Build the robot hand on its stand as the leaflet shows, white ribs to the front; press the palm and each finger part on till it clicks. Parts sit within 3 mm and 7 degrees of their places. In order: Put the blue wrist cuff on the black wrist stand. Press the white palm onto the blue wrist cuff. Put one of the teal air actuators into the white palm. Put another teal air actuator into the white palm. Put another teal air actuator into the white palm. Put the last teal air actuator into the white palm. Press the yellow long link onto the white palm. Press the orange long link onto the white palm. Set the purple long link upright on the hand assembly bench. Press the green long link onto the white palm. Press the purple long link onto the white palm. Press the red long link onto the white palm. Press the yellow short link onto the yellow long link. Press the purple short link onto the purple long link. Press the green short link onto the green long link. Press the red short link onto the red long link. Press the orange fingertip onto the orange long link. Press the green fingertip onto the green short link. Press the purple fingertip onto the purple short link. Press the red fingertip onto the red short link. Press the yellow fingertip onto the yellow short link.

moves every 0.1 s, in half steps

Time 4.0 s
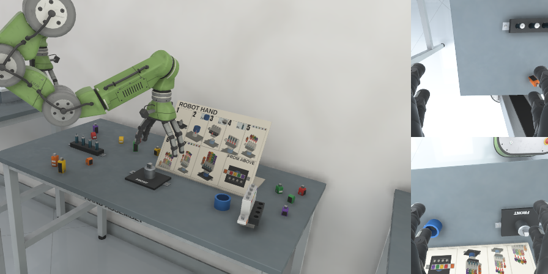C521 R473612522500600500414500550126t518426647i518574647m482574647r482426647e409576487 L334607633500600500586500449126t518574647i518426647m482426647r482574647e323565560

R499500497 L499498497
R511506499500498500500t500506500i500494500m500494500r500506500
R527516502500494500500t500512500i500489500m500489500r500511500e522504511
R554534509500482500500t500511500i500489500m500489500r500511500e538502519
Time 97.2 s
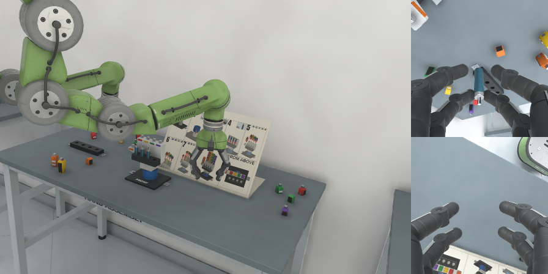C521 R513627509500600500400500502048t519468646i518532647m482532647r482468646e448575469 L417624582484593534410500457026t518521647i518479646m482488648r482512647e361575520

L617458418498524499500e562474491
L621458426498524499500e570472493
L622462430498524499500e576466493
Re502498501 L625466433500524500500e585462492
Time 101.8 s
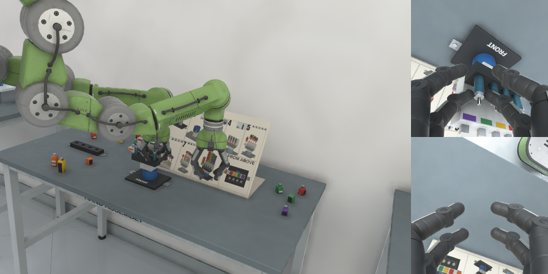C521 R513627509500600500400500502033t519474645i518523645m482524645r482476645e448575469 L465637556493593537401497487029t518522647i518478647m482485648r482514648e395566515

Rm500507502 Lt500498500i500503500
Lt500498500i500504500
hold
hold
L496486499
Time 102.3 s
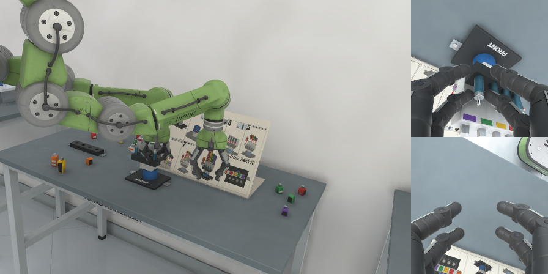C521 R513627509500600500400500502041t519471646i518529647m482529647r482472646e448575469 L465637556493593537401497487023t518520647i518481646m482485648r482514648e395566516

L496468499
L494448500r500501500
L489434503500502500500m500495499r500506499
L468438508497510501500t500499500
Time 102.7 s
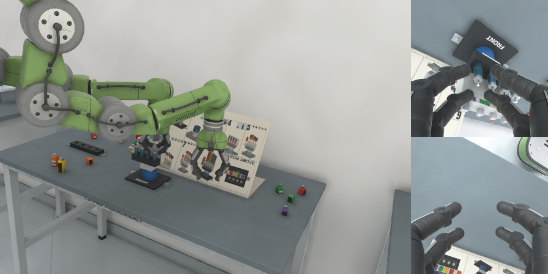C521 R513627509500600500400500502041t519471646i518529647m482529647r482472646e448575469 L464628556493593537401498488022t518520647i518482646m482485648r482515648e393564515

L439460518494524500500i500499500
R489498503500498500500 L405484528489540501500
R472500510500496500500e497498501 L374502537487556502500e375562503
R445506522500490500500e491496501 L358512542484564503500e372560500
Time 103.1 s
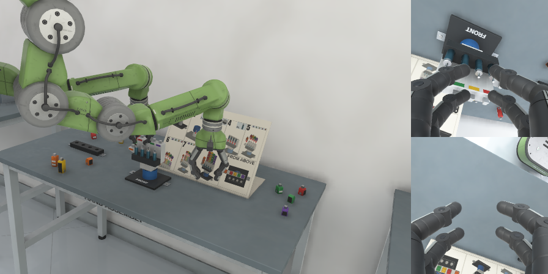C521 R512628510500600500400500501041t519471646i518529647m482529647r482472646e447575469 L448623561503595531401498514022t518519647i518481646m482481647r482519647e374572516

R414512537501484498500e452514493 L353520545484568505500e426532501
R390516546501476498500e465514493 L355524543483570507500e399534494
R378520551500466500500e440520485 L355528543485570508500e442520496
R375520554500462500500e467508491 L356526542486570510500e432524490
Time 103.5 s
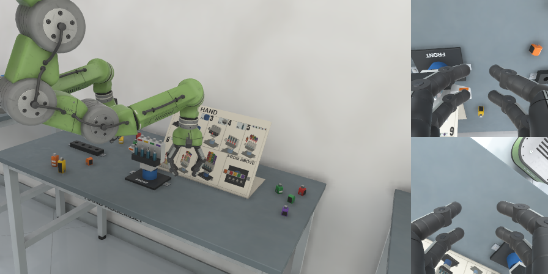C521 R491631519500600500401500484042t519471646i518529647m482529647r482471646e436578467 L419628570510598516419499559022t518519647i518481646m482481647r482520647e352580514

R371520555502460501500 L357524544488570511500
R371520555501460503500 L358528542489568513500
R371520553501458503500 L360528543491568516500
R373520555501458503500 L362526542493564517500
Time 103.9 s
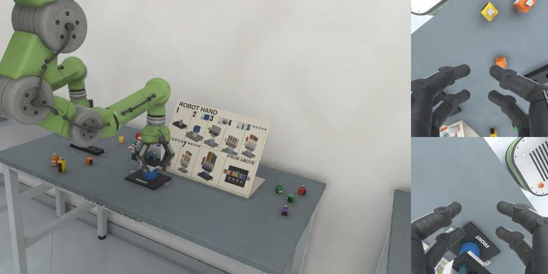C521 R465635530501600500410500457042t519471646i518529647m482529647r482471646e427580464 L391633578507600503457500590022t518519647i518481647m482481647r482520647e343583514

R373522555501460503500 L363526540495558515500
R373520555501460503500 L363524540498542512500
R373520555501460503500 L361526539
R372518557502460501500 L361524539
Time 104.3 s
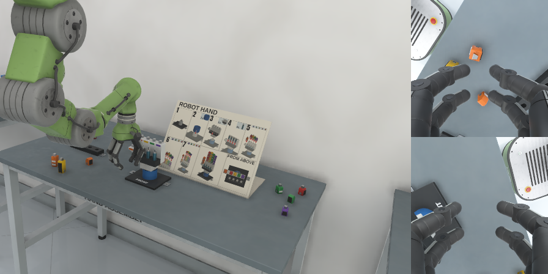C521 R439639542500600500426500433042t519471646i518529647m482529647r482471646e423582467 L363638587501600499486501599022t518519647i518481646m482481647r482520647e338586514

R373518555501460503500 L366524538
R373518555501460503500 L386520532
R373520555501460503500 L419514522
R372520557501458503500 L452508512
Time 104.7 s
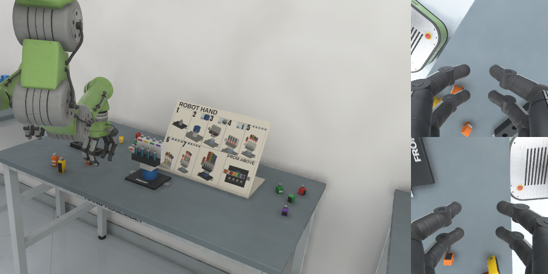C521 R413644553501600499447500415042t519471646i518529647m482529647r482471646e418583477 L340642593502600499486501599022t518519647i518481647m482481647r482520647e335588517

R375518556501458503500 L478502503
R378516553501462503500 L494500498501500503500
R383516550503470503500 L501498498
R402512542503478503500
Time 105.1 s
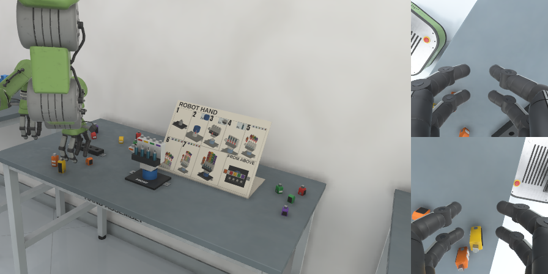C521 R388648564501600499472499404042t519471646i518529647m482529647r482471646e409580491 L337643594500600500486500599022t518519647i518481646m482481647r482520647e335588517

R431508530502486501500e465474543
R463502517502494501500e479480525
R485500508
hold
